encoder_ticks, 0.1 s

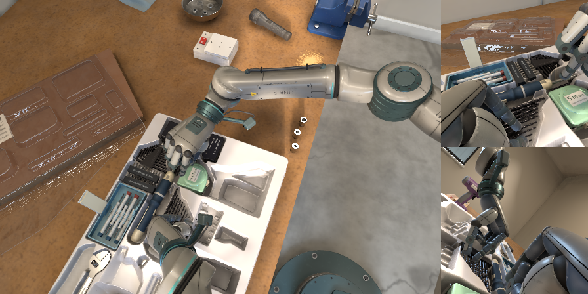R joints 85 23 77 48 14 -70 -78, 655 10 118, 5 59 -81, 4 81 59, 0, tips 22 45 80, 18 50 119, 6 37 87, -8 32 78, -19 32 71. L joints 131 28 25 104 -99 -14 110, 600 98 78, -1 -49 -87, -97 -20 13, 0, tips 15 -36 122, 16 -59 122, 7 -36 86, -8 -31 79, -18 -33 71. Torso joints 765. Camera 440 162 738, 25 -36 -90, -84 -54 -2
3016,2314,2929,2593,2207,1253,1162,0,22,45,80,18,50,119,6,37,87,-8,32,78,-19,32,71,3538,2367,2329,3232,927,1884,3303,0,15,-36,122,16,-59,122,7,-36,86,-8,-31,79,-18,-33,71,765

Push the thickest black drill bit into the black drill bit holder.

3016,2313,2929,2593,2207,1253,1162,0,22,45,80,18,49,119,6,37,87,-8,32,78,-19,32,71,3529,2371,2333,3230,910,1881,3315,0,15,-36,122,16,-59,122,7,-36,87,-9,-31,78,-18,-32,71,765
